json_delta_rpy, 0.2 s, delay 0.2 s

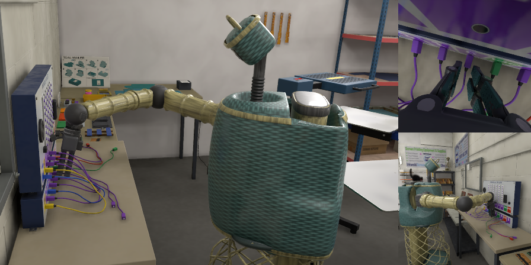R 776 -4 55, 16 20 -97, 39 -91 -12, 24. Base. Camera 46 1353 694, 14 -95 -30, -99 -16 5

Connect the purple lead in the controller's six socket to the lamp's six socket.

{"arm": {"position": {"x": -11.6, "y": -5.0, "z": 40.6}}}
